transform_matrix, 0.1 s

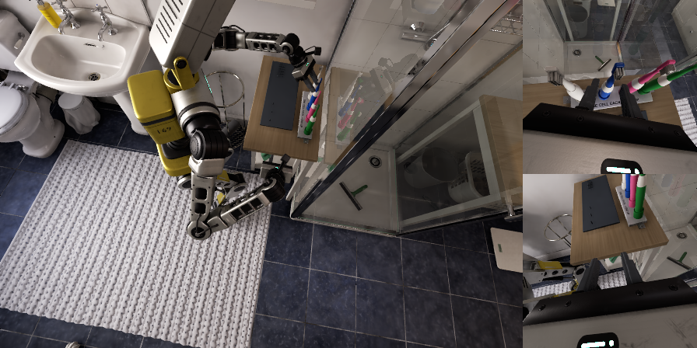R 288 -247 136, 44 69 -58, 84 -54 0, 39. L 576 17 161, 47 -54 -70, -76 -65 0, 38. Base. Camera 42 -573 973, 18 32 -93, 93 -37 5
right matrix: 0.308 0.844 0.440 0.288 0.486 -0.537 0.690 -0.247 0.818 0.001 -0.576 0.136; gripper: 0.039
left matrix: 0.458 -0.757 0.466 0.576 -0.533 -0.653 -0.538 0.017 0.712 -0.002 -0.703 0.161; gripper: 0.038
base: 0.000 0.000 0.000

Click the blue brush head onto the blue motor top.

right matrix: 0.308 0.844 0.440 0.288 0.486 -0.537 0.689 -0.247 0.818 0.002 -0.576 0.136
left matrix: 0.435 -0.757 0.487 0.550 -0.511 -0.653 -0.559 0.047 0.742 -0.005 -0.671 0.176; gripper: 0.056
